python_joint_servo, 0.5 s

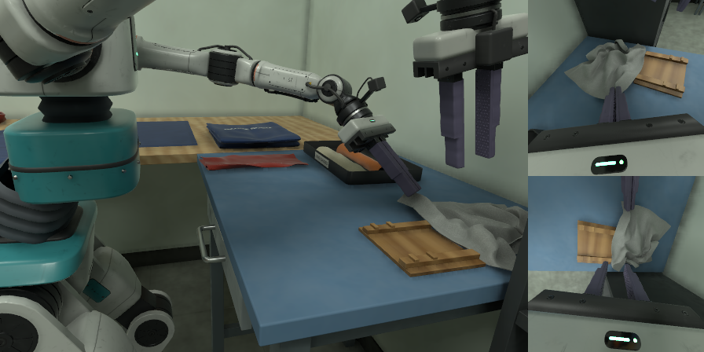R joints 117 51 -110 80 -81 81 -60, 581 -361 977, 26 -1 -97, 97 -5 26, 38. L joints 83 -5 -94 48 -80 35 -17, 636 -204 864, 34 -67 -66, -89 -45 0, 2. Torso joints 289. Base. Camera 163 -715 1087, 30 90 -31, 95 -31 3
right.servo_j([2.039, 0.899, -1.925, 1.395, -1.419, 1.414, -1.055])
right.gripper.move(0.038)
left.servo_j([1.449, -0.079, -1.648, 0.845, -1.388, 0.604, -0.303])
left.gripper.move(0.002)
torso.move(0.289)
base.move(0.000, 0.000, 0.000)

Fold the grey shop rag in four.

left.servo_j([1.524, 0.009, -1.660, 0.920, -1.360, 0.771, -0.284])
left.gripper.move(0.001)
